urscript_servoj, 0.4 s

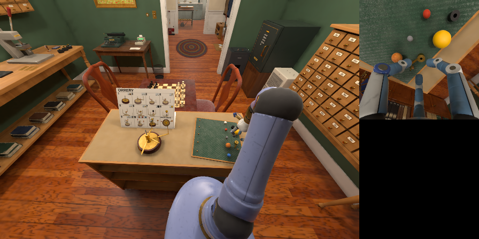R joints 18 33 -10 101 8 47 57, 489 -203 96, 2 1 -100, 2 -100 -1, 37, tips 0 -27 146, 23 13 147, -23 13 147. Torso joints 517. Base. Camera 19 155 740, 68 4 -74, 6 -100 0
servoj([0.3191, 0.5689, -0.1720, 1.7593, 0.1470, 0.8154, 0.9891])
rq_move(189)
set_thumb([0.000, -0.027, 0.146])
set_index([0.023, 0.013, 0.147])
set_middle([-0.023, 0.013, 0.147])
set_torso([0.517])
set_base([0.000, 0.000, 0.0000])

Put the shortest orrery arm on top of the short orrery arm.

servoj([0.3302, 0.6200, -0.1740, 1.7418, 0.1540, 0.7962, 0.9870])
rq_move(190)
